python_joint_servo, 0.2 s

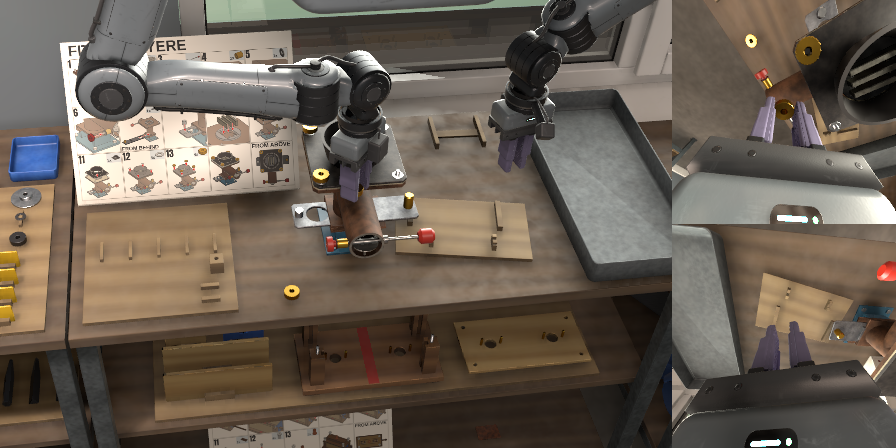R joints 17 68 -94 125 -24 -54 97, 98 -271 998, 0 0 -100, -24 97 0, 18. L joints 1 27 -94 116 20 -89 -56, 48 14 1016, 0 0 -100, 77 -64 0, 27. Torso joints 735. Base. Camera -1114 289 2075, 71 -15 -69, -17 -98 4
right.servo_j([0.302, 1.192, -1.640, 2.183, -0.415, -0.943, 1.693])
right.gripper.move(0.018)
left.servo_j([0.020, 0.468, -1.639, 2.024, 0.348, -1.552, -0.985])
left.gripper.move(0.027)
torso.move(0.735)
base.move(0.000, 0.000, 0.000)

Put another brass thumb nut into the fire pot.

right.servo_j([0.302, 1.192, -1.640, 2.183, -0.414, -0.942, 1.692])
left.servo_j([0.024, 0.343, -1.581, 1.980, 0.368, -1.640, -0.942])
left.gripper.move(0.001)
